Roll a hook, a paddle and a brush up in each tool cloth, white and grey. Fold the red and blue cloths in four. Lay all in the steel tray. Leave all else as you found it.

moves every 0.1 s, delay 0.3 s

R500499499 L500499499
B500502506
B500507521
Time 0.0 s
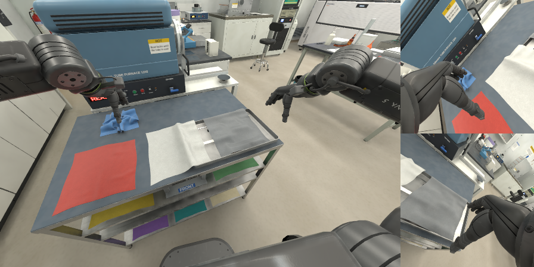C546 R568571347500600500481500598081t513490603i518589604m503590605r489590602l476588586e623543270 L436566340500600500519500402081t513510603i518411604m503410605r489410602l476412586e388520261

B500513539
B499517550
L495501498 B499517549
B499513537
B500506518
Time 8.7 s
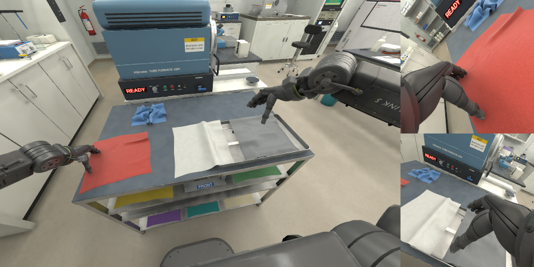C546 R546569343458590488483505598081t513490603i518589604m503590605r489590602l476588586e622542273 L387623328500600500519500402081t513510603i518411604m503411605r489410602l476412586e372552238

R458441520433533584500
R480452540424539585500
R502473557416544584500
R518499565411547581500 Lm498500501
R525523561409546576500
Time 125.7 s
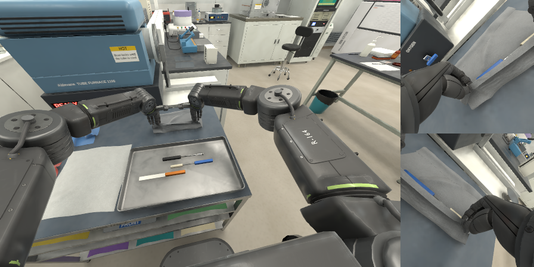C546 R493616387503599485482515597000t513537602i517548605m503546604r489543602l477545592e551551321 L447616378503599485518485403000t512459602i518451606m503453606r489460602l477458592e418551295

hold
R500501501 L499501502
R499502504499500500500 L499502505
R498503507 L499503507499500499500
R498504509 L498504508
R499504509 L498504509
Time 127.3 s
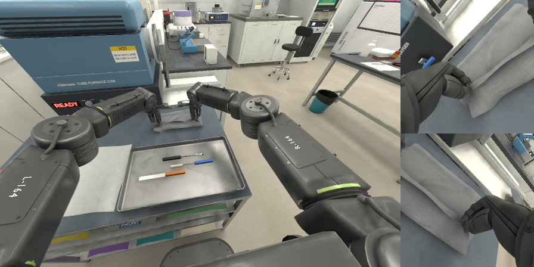C546 R491619394503598483482517597000t513537602i517548605m503546604r489543602l477545592e540557320 L445619385504599484518483403000t512459602i518451606m503453606r489460602l477458592e428557298

hold
hold
R500498497 L500499497
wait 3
R501499498
hold
hold
R501499499501500500500t500502499 L500499499t501500500i499508497m501504498
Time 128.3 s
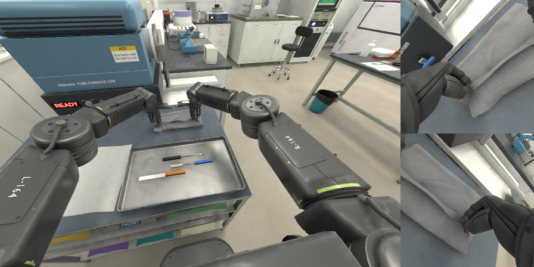C546 R491619394503599483482517597000t513537602i517548605m503546604r489543602l477545592e540557320 L445619385503599484518483403000t512459602i518451606m503453606r489460602l477458592e427557298

R500499499502500500500t500498501i500499500m500502501r500503500l500503500 L500499500502500501500t501504501i499505498m501502499r500496500l499496500
R500499500503500500500t500493502i500501500m500504501r500506500l500506500 L500499500503500501500t501510502i499500499m500498499r500493500l500493500
R500499501504500501500t500491502i500502500m500505501r500507500l499507500 L500499500504500501500t501509502m500498499r500491500l500491500
R500499501504500501500t500491501i500504500m500505500r500507500l500507500 L500499500504500501500t501511502i500495500m500494500r500491500l500491500
R500500501504500501500t500496500i500502500m500502500r500503500l500503500 L500499501504500501500t500505501i500497500m500497500r500495500l500495500
R500500501504500501500t500495500i500504500m500504500r500505500l501505500 L500499501504500501500t500506500i500495500m500495500r500494500l500494500
R500500501504500501500t500497500r500503500l500503500 L500499501504500501500t500502500i500498500m500498500r500498500l500498500
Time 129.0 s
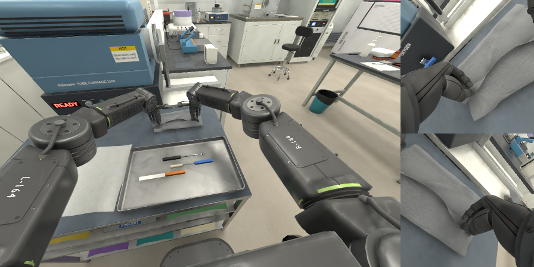C546 R491619395503599486482514597007t513530604i517549605m503550605r489549602l476551592e541557320 L445619386503599486518486403004t513468604i517452605m503452605r489452602l477450592e427556298

R500499500504500501500t500495500i500505500m500505500r500505500l500505500 L499500501504500501500t500505500i500495500m500495500r500495500l500495500e501497500
R500499501505500500500t500497500i500503500m500502500r500502500l500502500 L500499501504500500500t500502500i500498500m500498500r500498500l500498500e500498499
R500498502505500501500t500496500i500504500m500503500r500503500l500503500 L499498503505500500500t500504500i500496500m500496500r500496500l500496500
R500497504506500501500m500503500r500503500l500503500 L499497504506500501500i500498500m500498500
R499497505506500501500t500497500i500503500m500503500r500503500l500503500 L499497505506500501500t500504500i500496500m500496500r500496500l500497500
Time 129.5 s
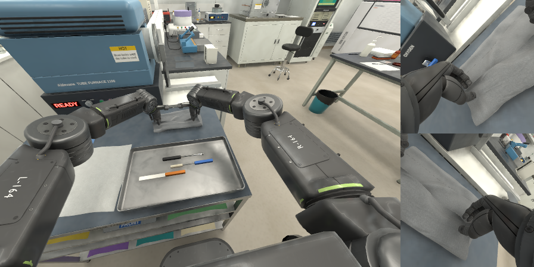C546 R491619396501600491481509598019t513524604i517555605m503555605r489556602l477557592e543556320 L445619387501600491518491402018t513476604i518445605m503445605r489445602l477443592e426556297

R499497506507500501500t500497500i500502500m500503500r500503500l500503500 L499497505506500501500i500498500m500498500r500498500
R499497506507500501500i500502500 L499497506506500501500t500503500i500497500m500497500r500497500l500497500
R499496506507500501500t500497500i500503500m500503500r500503500l500503500 L499496506507500501500
R499492506508500502500t500496500i500504500m500504500r500504500l500504500e500496500 L499493506509500502500t500505500i500495500m500495500r500495500l500495500
R499489506510500502500t500497500m500503500r500502500l500503500e503493500 L498489506511500502500t500503500i500498500m500498500r500498500l500498500
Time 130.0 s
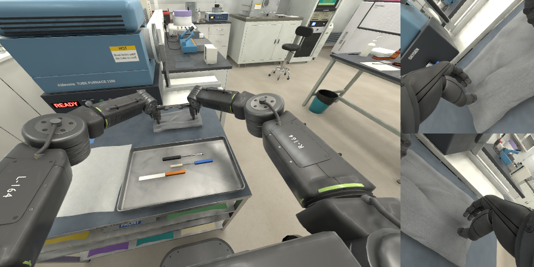C546 R490619398500600499481501598027t513519604i517559605m503560605r489560602l477561592e544556320 L444618390501600498518498402027t513480604i518441605m503441605r489440602l477439592e425555297

R499486506512500503500t500494500i500505500m500505500r500505500l500505500e505491501 L498486506512500503500t500506500i500494500m500494500r500494500l500494500
R499485506513500503500t500497500i500502500m500502500r500502500l500502500e506491501 L499485506513500503500t500502500i500498500m500498500r500498500l500498500
R499484506513500503500t500493500i500506500m500506500r500507500l501504500 L499484506513500503500t500507500i500493500m500493500r500493500l500493499
R499485505512500502500i500505500 L499485505512500502500
R499488504509500502500 L499488504509500501500
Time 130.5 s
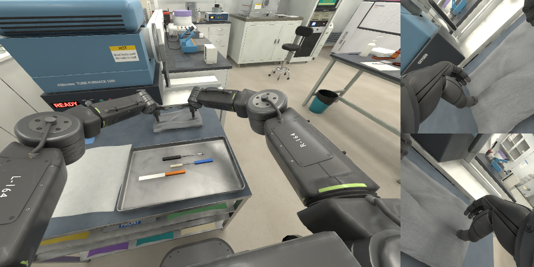C546 R490616401499600509482491598037t512515604i518564605m503564605r489564602l477566592e545554321 L444616393498600509518509402036t512485604i518436605m503436605r489436602l477434592e423553297

Rl500503500 Ll500499500
L501497500503500500500
hold
hold
hold
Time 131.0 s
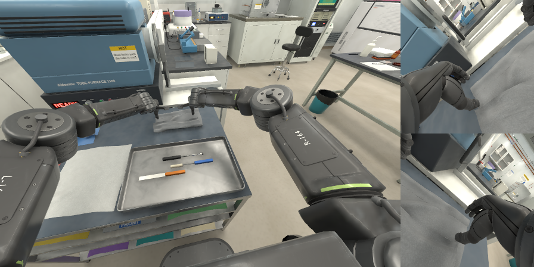C546 R489611404496597523482476595049t512508604i518570605m503570605r489571602l477572592e547551321 L443611396496597523518524404049t512492604i518430605m503430605r489429602l477427591e421551296

R500501490497497499500t500498500i500502500m501503500r500502500l500502500 L505501492497503500500t500503500i500498500m500498500r500498500l500498500
R499503483494494498500t500492500i500508500m501508500r500508500l500506498 L510503485493506499500t500508500i500492500m500492500r500492500l500496499e499494499
R499505476491491497500t500490500i500510500m500510500r500510500l500508498 L515504480490508499500t500510500i500490500m500490500r500490500l500492498
R499505474490490497500 L517505477489509499500
R499505473489490497500 L517505477489510499500
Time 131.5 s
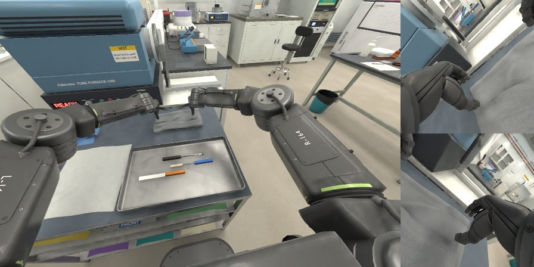C546 R489611403496597522481477595052t512507604i518572605m503572605r489572602l477574592e548551321 L444611395496597523517523404052t512493604i518428605m503428605r489428602l477426592e421551296

R498506473489490497500 L517506476488510499500
R498506473489490496500 L517506476488510499500
R498506474489491497500e504499500 L517506477488510499500
R499507480492493497500 L513507482
R500509487 L508509488
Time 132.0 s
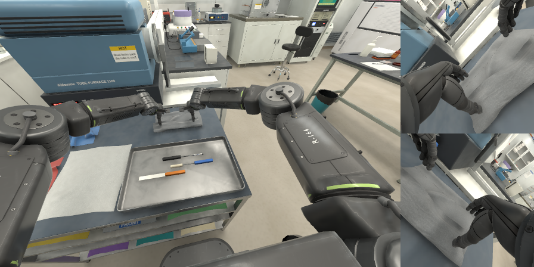C546 R489614394498600509468491594070t512498604i518580605m503580605r489581602l477581589e552549321 L450614387499600509505509401070t512502604i518419605m503419605r489419602l477419589e419548295

R500511493 L503511493
R500512496 L501512496
R501511497 L501512497
R501511496 L501511497
R501511496 L501511496
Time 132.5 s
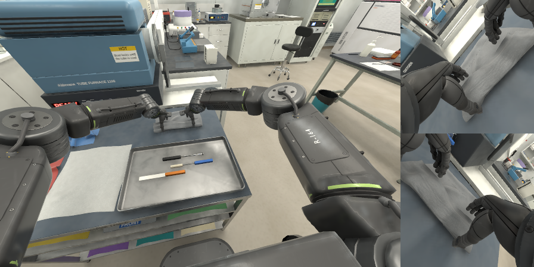C546 R488617388500600501461499592070t512498604i518580605m503581605r489581602l477581589e553549321 L454617381500600501498501400070t512502604i518419605m503419605r489419602l477419589e418549295

R501511496 L501511496
R500508497
L500504498
hold
hold
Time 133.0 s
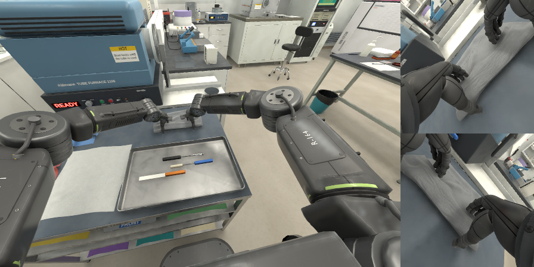C546 R488622387500600500461500592070t512498604i518580605m503581605r489581602l477581589e553552321 L454622380500600500498500400070t512502604i518419605m503419605r489419602l477419589e418551295

hold
Rt500504500i500498500m500499500r500495500l500498501 Lt500497500i500501500m500501500r500505500l500503501
Rt501509501i500496501m500498500r500493500l500495502 Lt500493501i500503500m500502500r500506500l500504502
Rt500503500i500498500m500499500r500496500l500499501 Lt500498500i500501500m500501500r500503500l500502501
R501499499t500499500m500499500r500502500 Lt500494500i500503500m500502500r500503500l500503501
Rt499500500i500501500r500499500l500498501 Lt500500499i500502500m500502500r501500500l500501500
Rt500506500i500498500m500498500r500497500l500496501 Lt500498500r500503500l500503501
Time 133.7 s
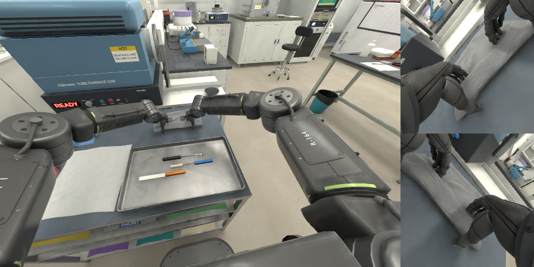C546 R488623387500600500461500592065t513501604i518579605m503580605r489577602l477579590e553552321 L454623380500600500498500400067t512499605i518421605m503420605r489423602l477421590e418552295

Rt500502500m500498500r500498500l500498501 Lt500494500i500504500m500504500r500504500l500503501
Ri500499500m500499500r500499500 Lt500499500i500500499m501500500r500501500l500501501
Rt500505500i500497500m500497500 Lt500495500i500502500m500501500r500502500l500502500
Rt500499500i501500500m501500500 Lt500502500m500502500r500498500l500499500
Rt500504500i500497500m500499500r500498500l500498500 Lt500501500m500501500r500502500l500501500
Rt500500499m500498500 Lt500496500i500504500m500501500r500504500l499502499
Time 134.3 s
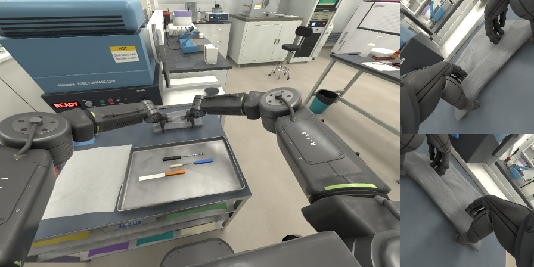C546 R488623387500600500461500592059t512505605i518576605m503578605r489575602l477576591e553552321 L454623380500600500498500400057t513493605i518425605m503424605r489427602l477426592e418552295

Rt500501500i500499500m500499500r500496500l500497500 Lt500499500i500502500m500502500r500501500l499500500
Rt500506500i500497500m500497500r500496500l500497500 Lt500497500r500503500l500502500
Rt500501500i500496500m500495500r500498500l500498500 Lt500494500i500504500m500503500r500503500l500503500
Rm500495500 Lt500499500i500503500m500504500r500501500l500501500
Rt500503500m500499500r500497500l500498500 Lt500497500m500502500r500502500l500502500
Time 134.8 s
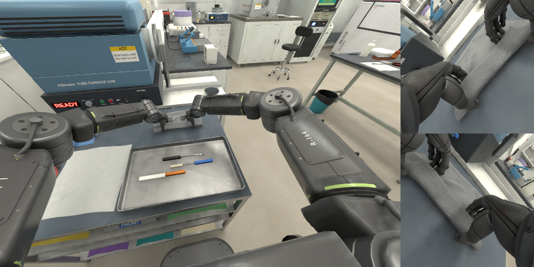C546 R488623387500600500461500592054t513508604i518573605m503575605r489572602l477573592e553552321 L454623380500600500498500400052t513491605i518427605m503425605r489429602l477428592e418552295

Rt500499500m500498500r501500500l500501500 Lt500503500m500502500r500499500l500498500
Rt500501500m500499500r500497500l500498500 Lt500501500r500502500l500501500
Rt500504500i500497500m500498500r500496500l500496500 Lt500496500i500503500r500503500l500503500
Rt500501500i500498500m500498500r500499500l500499500 Lt500499500i500502500m500502500r500501500l500500499
Rt500503500m500499500r500497500l500497500 Lt500498500m500501500r500503500l500503500
Rt500507500i500496500m500497500r500497500l500497500 Lt500493499i500505500m500503500r500503500l500503500
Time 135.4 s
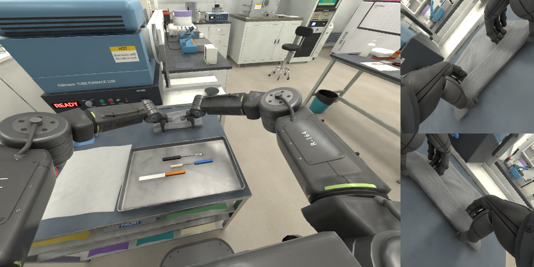C546 R488623387500600500461500592047t512510604i518570605m504570605r490569602l477571592e553552321 L454623380500600500498500400047t512489605i518429605m503430605r489432602l477430592e418552295

hold
Rt500507499i500495499r500498500l500498500 Lt500493499m500503500r500502500l500502500
Rt500507499i500494500m500498500r500498500l500498500 Li500506499r500502500l500502500
Rm500497500r500498500l500498500 Lt500493499
Ri500494500r500498500l500498500 Lm500502499
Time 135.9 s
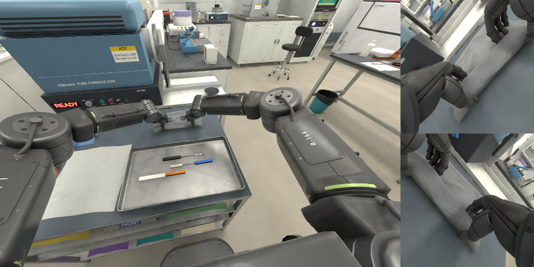C546 R488623387500600500461500592041t513514605i518569605m504567605r489564602l477566592e553552321 L454623380500600500498500400042t513486604i518431605m504432605r489436603l477434592e418552295

Rt500507499i500494499 Li500506500
Ri500494499l500499500 Lm500502500r500502499
Rm500498499r500499500l500499500
Ri500494500
Ll500501500
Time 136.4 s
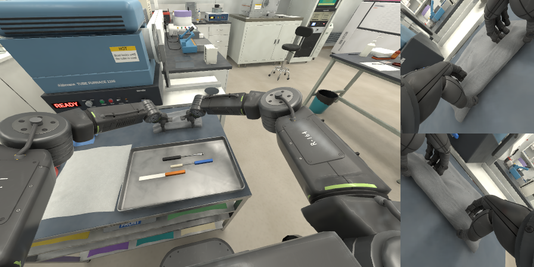C546 R488623387500600501461500592038t513516604i518568605m504565605r490561602l477563592e553552321 L454623381500600500498500400040t513485604i518432605m504434605r489437603l477436592e418552295

hold
hold
Rr500499500
hold
hold
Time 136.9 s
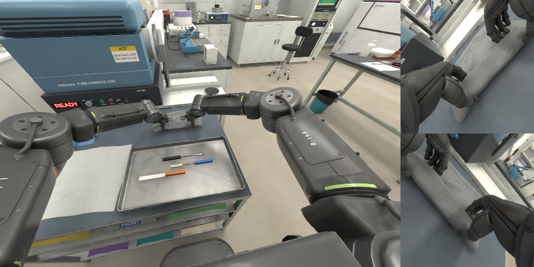C546 R488623387500600501461500592037t513516604i518567605m504564605r490561602l477562592e553552321 L454623381500600500498500400040t513486604i518432605m504434605r489437602l477437592e418552295

hold
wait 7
R501501493 L501500493
R502501487e506496499 L502500488
R503501483e508493500 L503500483e493492496
R504500480t500506499i500494499m500498500l500499500 L504500481
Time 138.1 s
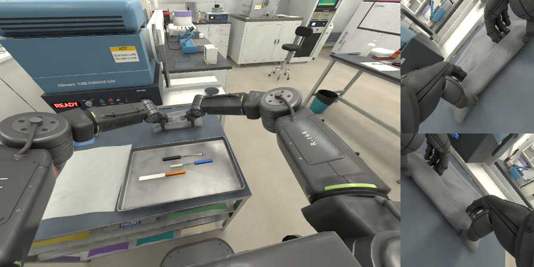C546 R488623387500600501461500592037t513516604i518567605m504564605r490560602l477562592e553552321 L454623381500600500498500400040t514486604i518432605m504434605r489437602l477437592e418552295

R504500479r500499500 L504499480
R504500479 L504499479
R504501479499500500500 L504499479t500493499r500502500
R504502479 L504500480
R504502479t500504499i500494500m500498500r500499500l500499500 L504500480
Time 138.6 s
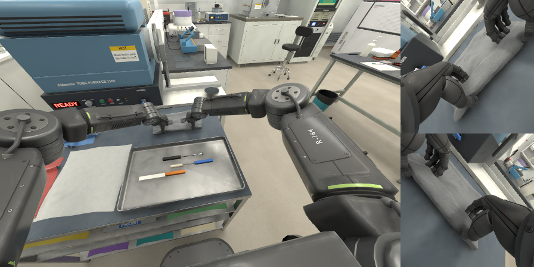C546 R489622382500600501461499592035t513518604i518567605m504564605r490560602l477561592e557549321 L455622376500600501498501400039t513485604i518432605m504434605r489437602l477437592e415549294

R504501480i500495500m500498500 L504499481
R504501480i500494500r500499500l500499500 L504499480
R504501480t501502500l500499500e506496499 L503499481
R503501484t501502500r500499500 L502499486
Rt501503500m500498500r500499500l500499500 L502499491m500502499
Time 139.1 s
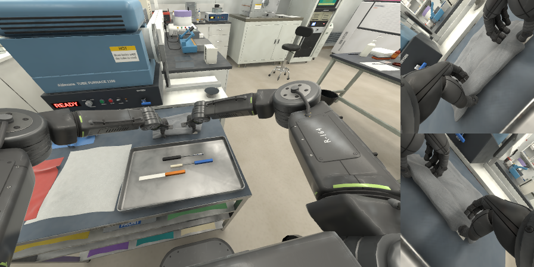C546 R490622375500600501461499592028t512523603i518565605m504562605r490559602l477560592e561548320 L456622368500600501498501400039t513484604i518432605m504434605r489437602l477437592e411547291

Ri500494500r500499500l500499500
Rr500499500l500499500
Rt500501500m500499500r500498500l500498500 Li500505500m500502500
Rt500500501m500499500r500498500l500498500 Ll500501500
Rt500499500r500498500l500498500
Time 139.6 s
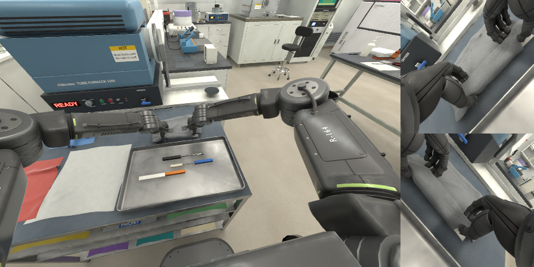C546 R491622370500600500461499592024t513525603i518563605m504560605r490557602l477559592e563546320 L457622364500600501498501400038t514484604i518433605m503434605r489438602l477437592e409546290

hold
Rt500498500r500499500l500499500 L500500499t500492499i499505499r501502500
Rt500498501i500497500 L500500500
Rt500498501
Rt500498501i500498500 Lm500502500
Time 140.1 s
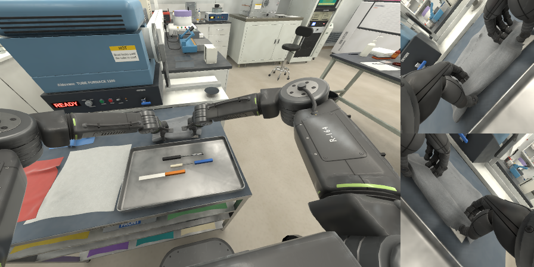C546 R491622370500600500461500592023t513525603i518561606m504559605r490555602l477557592e563546320 L457622364500600500498500400038t513484604i518434606m504435605r489438602l477438592e409546290

Rr500499500l500499500
Lr500502500
Ri500497499 Ll499501500
hold
Rt500497500i500499499m500501500r500502500l500501500 Lt500493499r500501500l500499500
Rt500491501i500504500m500506501r500509501l500509501 Lt499499500i500499500m500497500r500496500l500496500
Rt500485501i500509501m500512501r500516500l500514501 Lt499506500i500495500m500493500r500490500l500490500
Rt500484500i500511500m500512500l500514500 Lt499509500i500494500m500493500r500489500l500489500
Rt500486500r500511499l501508499 Lt500509500i500495500m500495500
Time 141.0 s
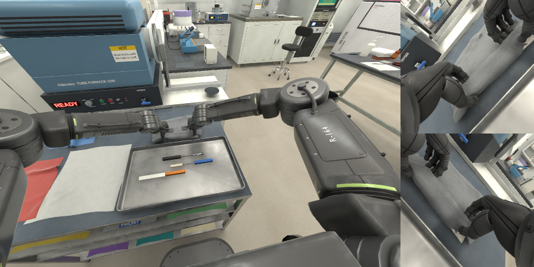C546 R491622370500600500461500592024t513523604i518561605m504559605r490553602l477555592e563546320 L457622364500600500498500400038t513485604i517434605m504435605r489438602l477439592e409547290

Rt500493499l501505499 Lt500505500l500497499
Rt500498500i500501500 Lt500501500
Rl500502500 Ll500499500
Rt500501500l500501500
Rl500501500
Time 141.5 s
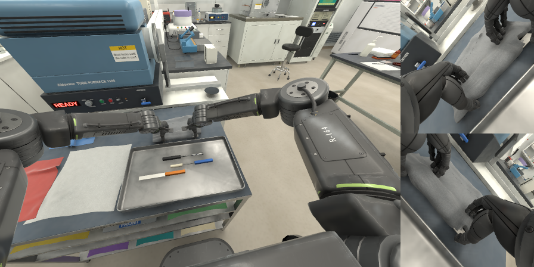C546 R491622370500600500461500592055t512505604i518573605m504572605r490572602l477572592e563546320 L457622364500600500498500400054t513494605i518428605m503428605r489427602l477426592e409546290

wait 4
R500500500
hold
hold
hold
R500493499 L500492499e501494500
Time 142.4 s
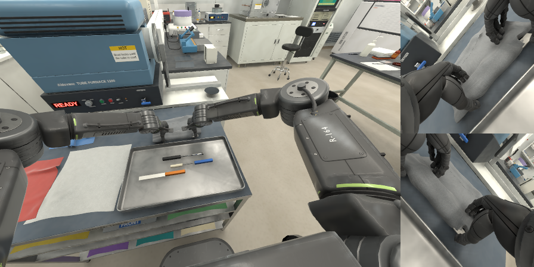C546 R492622370500600500461500592054t512506604i518573605m504573605r490573602l477575592e563546320 L457622364500600500498500400054t513494605i518428605m503428605r489427602l477425592e409546290

R500485499 L500485499e501488499
R500478499 L500478499e500485498
R500477499 L500477498
R500482499 L500482498
R500489499
hold
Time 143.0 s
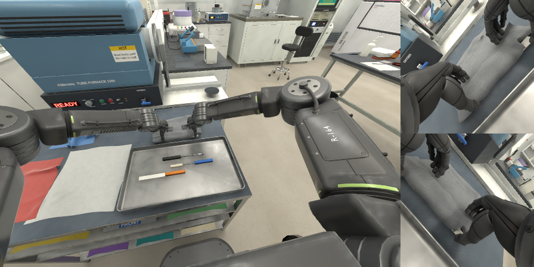C546 R491619370500600500461500592054t512506604i518573605m504573605r490573602l477575592e564544319 L457619364500600500498500400054t513494605i518428605m503428605r489427602l477425592e409544290

hold
hold
R501498514500503500500i500499500l500499500 L495498511500497500500r500501500l500501500
R501498529500506500500t500501500i499500500r500499500 L490497522500494500500t500499500i500501500
R501497543500508500500i500499500m500499500l500501500 L486497533500492500500m500501500l500499500
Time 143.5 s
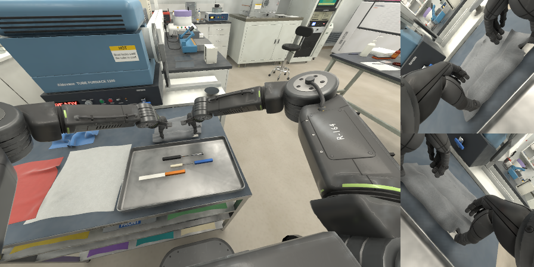C546 R491615370500600500461500592054t512506604i518573605m504573605r490573602l477575592e565542319 L457615364500600500498500400054t513494605i518428605m503428605r489427602l477425592e408541289

R502498548500509500500i500501500m500500501l500499500e473512504 L484498537500491500500m500501500r500501500l500501500
R501496550501510500500t500506500i500498500m500499500l500499500e469514503 L484497538500491500500t500495500i500503500m500502500l500501500
R502496550501510500500t500501500m500498500r500499500l500498500e463516503 L483496538501490500500t500499500i500501500m500500499r500501500l500502500
R501495551501510500500t500505500i500497500 L483496538501490500500m500501500
R502497548501510500500t500498500i500499500m500499500 L484496536501490500500
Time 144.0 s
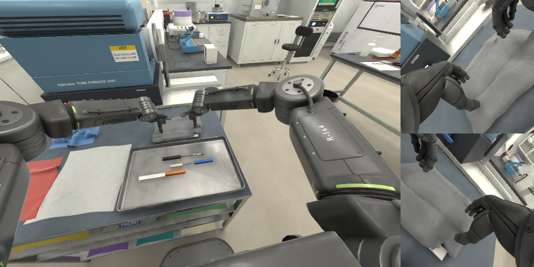C546 R492614381500600499468501595053t512507604i518572605m504572605r490572602l477574592e560544320 L454614372500600500504500400052t513493605i518428605m503428605r489428602l477426592e412543291

R501497535 L488498526
L493499515
R501499507t500499500
hold
hold
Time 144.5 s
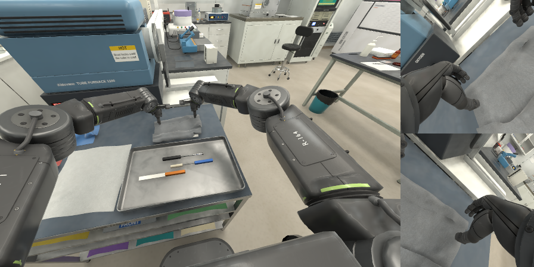C546 R492614400500600499480501598049t512508604i517570605m504571605r490571602l477572592e545551320 L447613387501600500517499402050t513492605i518430605m503429605r489429602l477428592e421549296

hold
R504499490499500500500t500503500i500498500m500497500r500497500l500498500
R507499481498500500500t500505500i500495500m500495500r500495500l500495500
R510498473497500500500t500505500m500495500r500495500
R511498469497500500500t500505500i500495500m500495500r500495500l500496500
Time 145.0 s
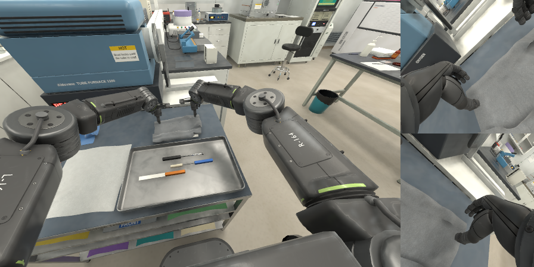C546 R492613402500600500481500598050t512508604i517570605m504571605r490571602l477572592e543553320 L447613388500600500518500402050t513492605i518430605m503429605r489429602l477428592e423550297

R512499468496500499500t500504500i500495500m500495500r500495500l500496500
R511499468496500499500t500504500i500495500m500495500r500495500l500496500e524484498
R511500468496500499500t500504500i500494500m500495500r500495500l500496500
R511499469496500499500t500504500i500494500m500495500r500495500l500496500
R512500469496500499500t500504500i500494500m500495500r500495500l500495500
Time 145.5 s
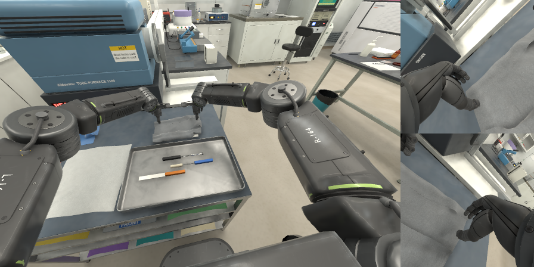C546 R496613392501600497481503598035t513515604i517562605m504562605r490563602l477565592e553548321 L447613388500600500518500402050t513492605i518430605m503429605r489429602l477428592e423550297

R511499469495500499500t500504500i500494500m500495500r500495500l500495500
R511499469t500504500i500494500m500495500r500495500l500495500
R511499469496500499500t500504500i500494500m500495500r500495500l500495500
R511499469496500499500t500505500i500494500m500495500r500495500l500495500
R511500470496500499500t500505500i500494500m500495500r500495500l500495500e515493496
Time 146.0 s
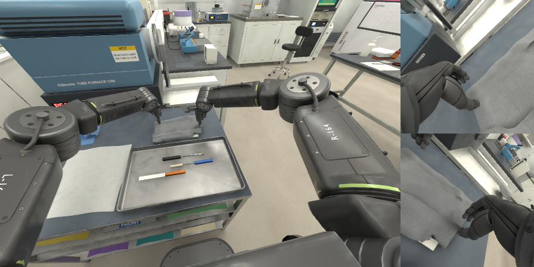C546 R500614381502600492481508598021t513521604i517553606m504555605r490555602l477558592e561543320 L447614388500600500518500402050t513492605i518430605m503429605r489429602l477428592e423550297

R508503475t500505500i500494500m500495500r500495500l500495500
R505506481t500505500i500495500m500494500r500495500l500494500
R502509486498500500500t500505500i500496499m500494500r500495500l500494500
R501510488t500505500r500495500l500495500
R501511489t500505500r500497500
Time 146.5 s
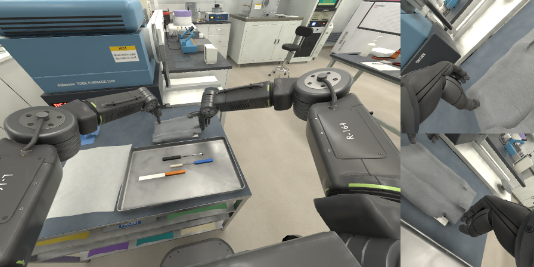C546 R504614370503599488481513597006t513528605i517545606m504547606r490548602l477550592e569540318 L447614388500600500518500402050t513492605i518430605m503429605r489429602l477428592e423550297

R501511489500500500500t500505500
R501512492t500503499i500498499m500499499
R501512495t501510496i500494498m500497498
R500512497t501511496
R500511498t500504499i500497499m500499500
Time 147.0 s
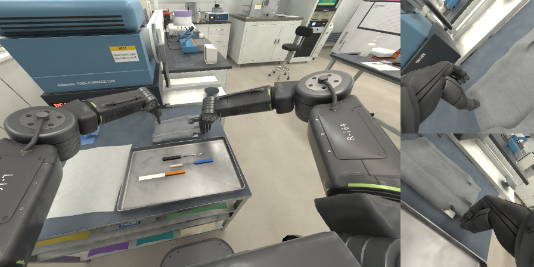C546 R504618366503599486481514597000t513533605i517543606m504542606r490542602l477544592e570541318 L447614388500600500518500402050t513492605i518430605m503429605r489429602l477428592e423550297

Ri499497499
R500504499
hold
hold
hold
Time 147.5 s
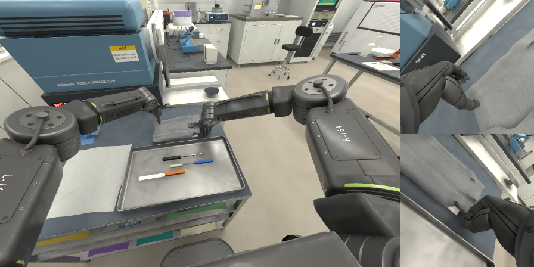C546 R504622365503599486481514597000t512535604i518542606m504541605r490542602l477544592e570543318 L447614388500600500518500402050t513492605i518430605m503429605r489429602l477428592e423550297

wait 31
R497499500
R495499501
R492499501
R492499501
R491500500
R492500499
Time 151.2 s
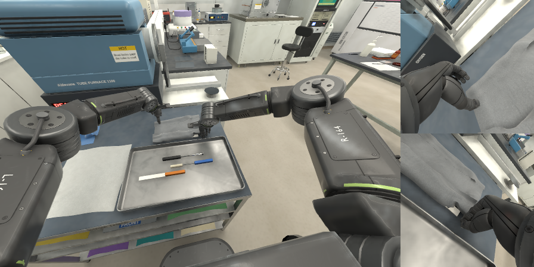C546 R503623366503599486482514597000t512534605i518542606m504541605r490542602l477544592e569544318 L447614388500600500518500402050t513492605i518430605m503429605r489429602l477428592e423550297

R492500498t501508497i500494498m500497499r500496500l500496500
R492499498t502516494i499490496m500495498e490500502
R492499497t503522490i498487494m501493497e490500502
R492499497t503521490i498487494e492498501
R493499497t503520490i497487494m500493497
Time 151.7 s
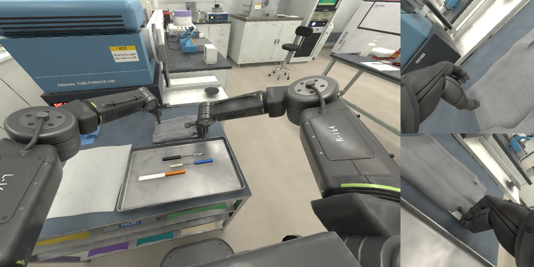C546 R501623366503599486482514597000t512535604i518542605m503541605r490542602l476543592e567544319 L447614388500600500518500402050t513492605i518430605m503429605r489429602l477428592e423550297

R493499498
R492499498i497487494
R492499498
R492499497t504517492
R493499497
